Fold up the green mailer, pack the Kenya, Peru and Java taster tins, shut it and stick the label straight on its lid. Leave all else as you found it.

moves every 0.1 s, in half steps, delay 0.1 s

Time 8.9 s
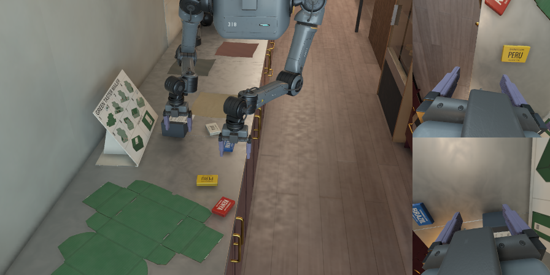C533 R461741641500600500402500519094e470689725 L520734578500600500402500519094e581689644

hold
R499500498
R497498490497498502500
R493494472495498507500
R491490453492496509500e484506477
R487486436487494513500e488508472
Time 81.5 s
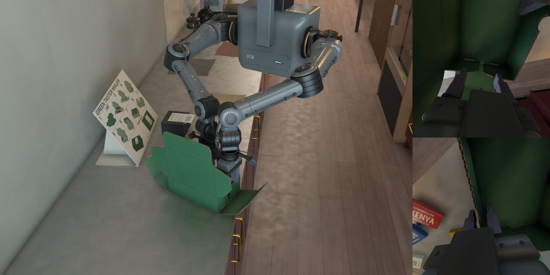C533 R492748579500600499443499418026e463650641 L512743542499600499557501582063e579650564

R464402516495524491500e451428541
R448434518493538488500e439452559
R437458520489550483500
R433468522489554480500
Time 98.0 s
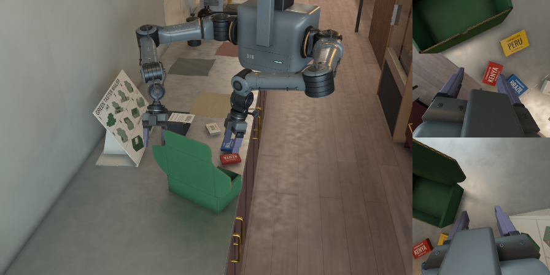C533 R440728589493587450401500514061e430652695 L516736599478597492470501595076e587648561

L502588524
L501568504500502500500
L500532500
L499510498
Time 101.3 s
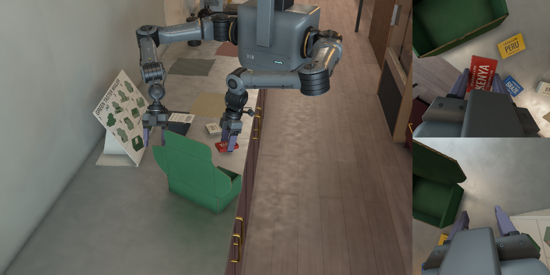C533 R440728589493586450401500514061e430652694 L511734592481598492462500593054e585647562

L465504382498460501500
L465504382498460501500e484502505
L465504385498462501500e470498514
L464504391498464501500e463504517
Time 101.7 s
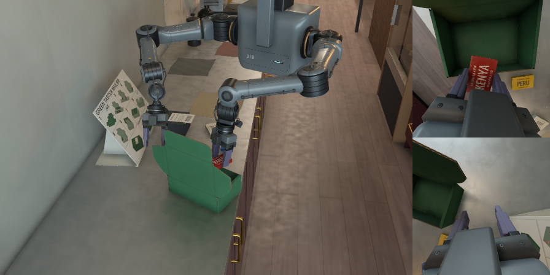C533 R440728589493586450401500514061e430652694 L503735566484598487436500577054e584648562

L468502403498466501500e459508520
L480502437498478501500e467502513
L491500469497490500500e481500508
hold
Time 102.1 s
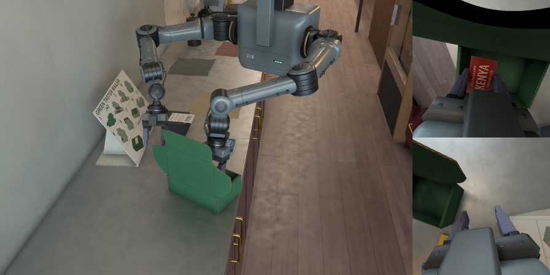C533 R440728589493586450401500514061e430652694 L497735545487598483419500559054e575649566

L500502500
hold
hold
L500538500
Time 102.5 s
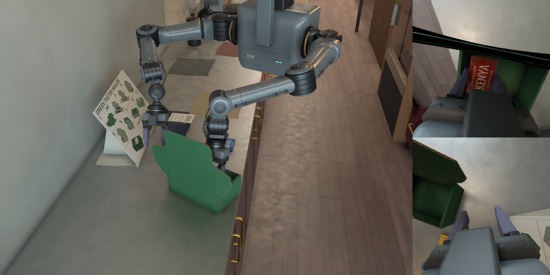C533 R440728589493586450401500514061e430652694 L497736544488598483419500558054e575649566

L498578501
L500592503500502500500
L498584501
L499564498
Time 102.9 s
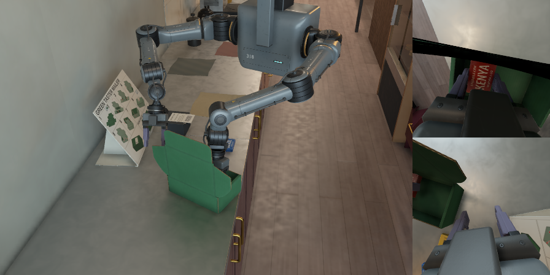C533 R440728589493586450401500514061e430652694 L497752545488598483419501559054e572660569

L500540500500500500510
L502518499500500500507
hold
hold
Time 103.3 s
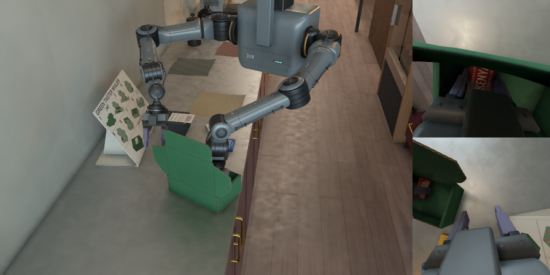C533 R440728589493586450401500514061e430652694 L496759545488598483419500559054e571663570

hold
hold
hold
hold
L500452500e510466490
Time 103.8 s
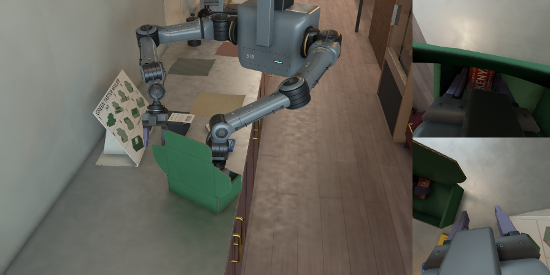C533 R440728589493586450401500514061e430652694 L496759544488598483419500559061e571663570

L498402501e515434483
L498386504500506500500
L497400518501512502515
L491440546500530503500
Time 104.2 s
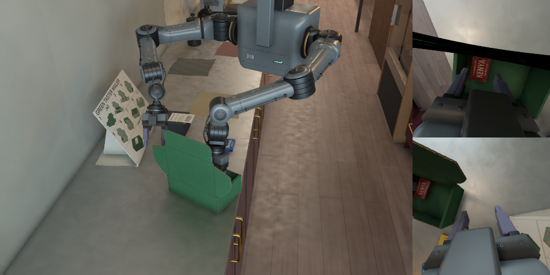C533 R440728589493586450401500514061e430652694 L496737546486598483422499562061e576650566

L485482568500546503500
L482500581501554504500
L484500579499554506500
L486500578499554506500e506490498
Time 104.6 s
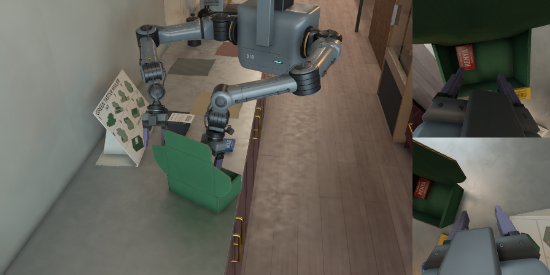C533 R440728589493586450401500514061e430652695 L493735561479597489447498585076e578648565

L484500579499554506500
L482500581499554506500
L485502581501554504500
L485502581501554504500
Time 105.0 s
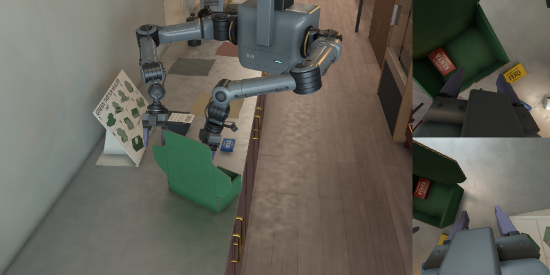C533 R440728589493586450401500514061e430652694 L490735578472596498486498599076e579647565

L485500581499554506500
L487500580499554506500e483492508
L487502580499554506500e476492514
L488512578499554506500e472502517
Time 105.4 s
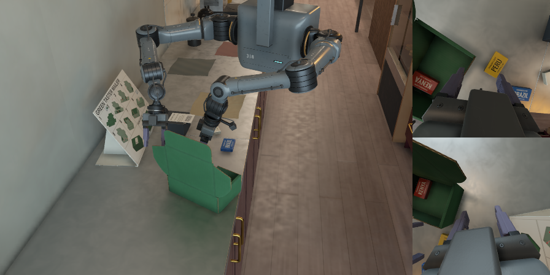C533 R440728589493586450401500514061e430652694 L487735596470595510528499596076e575646566

L489528573501550504500e469512519
L493564546500532503500e475534517
L495588519e483550514
L501568504500502500500
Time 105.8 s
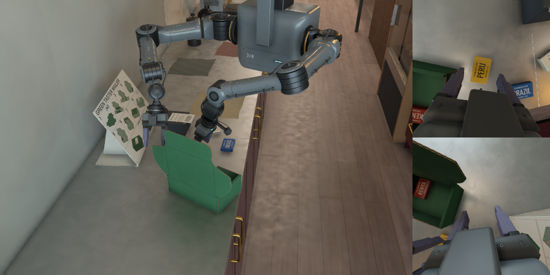C533 R440728589493587450401500514061e430652694 L485748609472594519556500583076e568653571

L502530499
L500510497
hold
L500500500
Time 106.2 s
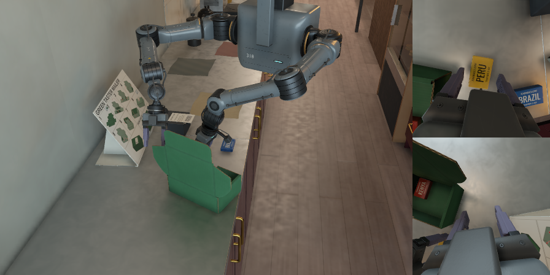C533 R440728589493586450401500514061e430652694 L485752609472594519556500583076e567655571

hold
L500502500
L500514500
L500530500
L500536500
L500532500500500500472
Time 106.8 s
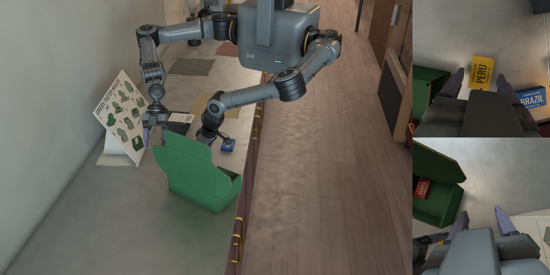C533 R440728589493586450401500514061e430652694 L485756609472594519556500583076e567659572

L500520500
hold
hold
hold
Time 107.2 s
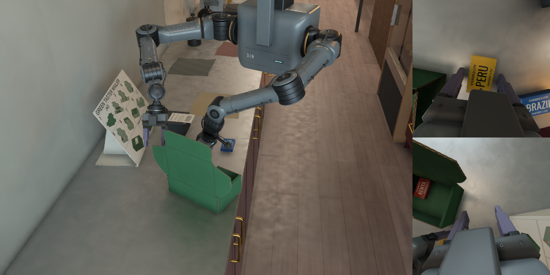C533 R440728589493586450401500514061e430652694 L485760609472594519556500583063e567660573

hold
L500492500
L500454500
L499412498e512446486
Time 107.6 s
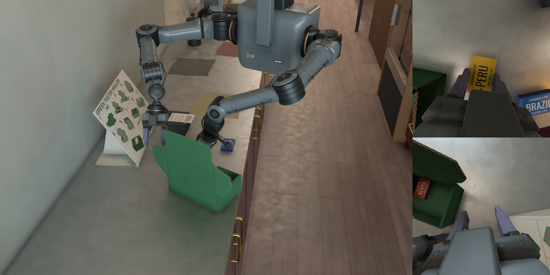C533 R440728589493586450401500514061e430652694 L485758610472594519556500583054e567658572

Re502504499 L498394494500498500490e512432486
L498400491500492500500e514438489
L490430472500472500500
L484466451502454499500
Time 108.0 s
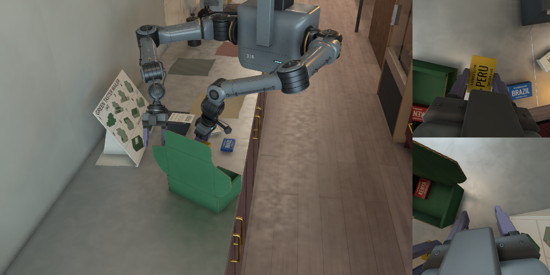C533 R440728589493586450401500514061e430652695 L484738608471594518553501585054e570647570

L484486441500446500500
L484498438500444500500
L484502438500444500500
L483504440498444501500e494508502
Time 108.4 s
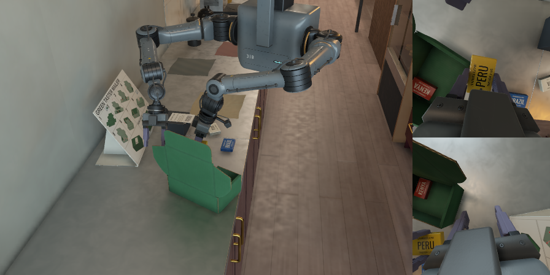C533 R440728589493586450401500514061e430652695 L481734596467594506517500599054e571647569

L484504441498444501500e487506506
L485502440500446500500e483504508
L487502439500446500500e482506512
L485500440498444501500e477508516
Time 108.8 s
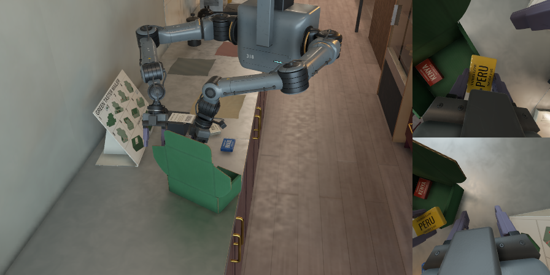C533 R440728589493586450401500514061e430652695 L478734583467594491474500597054e569649570

L487502442498444501500e475506517
L488502443500446500500
L491502443500448500500
L491502451500454500500
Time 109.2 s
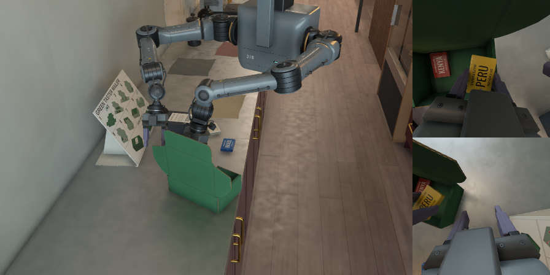C533 R440728589493586450401500514061e430653695 L474735568475594477432500574054e561651576

L494500467499470498500
L496498485497486500500
hold
hold
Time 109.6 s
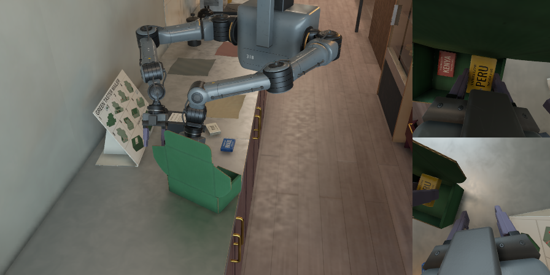C533 R440728589493586450401500514061e430653695 L473735562480594472419500559054e558652579

L500540500500498500500
L502578499
L502590503500498500500
L501584502
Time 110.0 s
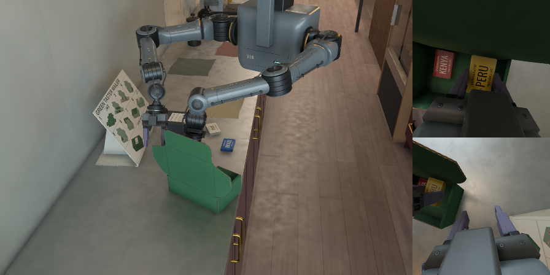C533 R440728589493586450401500514061e430653695 L473746562481594472418501558054e556660581

L500564500e492532516
L500540497501498502510
L499516498501500502507
L500506500500500500500
